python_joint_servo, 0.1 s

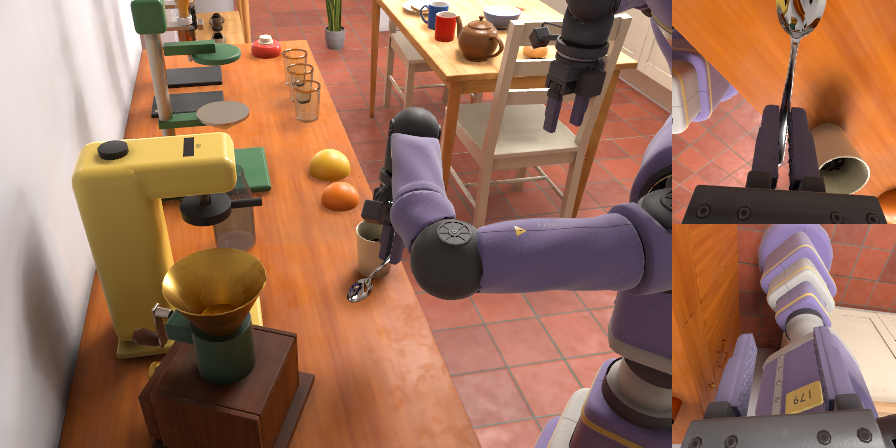R joints 138 45 -97 125 -51 93 -71, 242 -101 259, 0 0 -100, -50 -87 0, 41. L joints 89 44 -78 103 81 -110 145, 370 182 131, 0 23 -97, 100 -3 0, 7. Torso joints 382. Camera 55 779 665, 46 -67 -59, -82 -57 0
right.servo_j([2.409, 0.786, -1.686, 2.183, -0.887, 1.620, -1.238])
right.gripper.move(0.041)
left.servo_j([1.552, 0.776, -1.355, 1.797, 1.406, -1.923, 2.522])
left.gripper.move(0.007)
torso.move(0.382)

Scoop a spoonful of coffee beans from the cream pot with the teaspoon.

right.servo_j([2.417, 0.785, -1.680, 2.174, -0.877, 1.629, -1.241])
left.servo_j([1.721, 0.647, -1.469, 1.641, 1.542, -1.833, 2.458])
left.gripper.move(0.000)
torso.move(0.379)
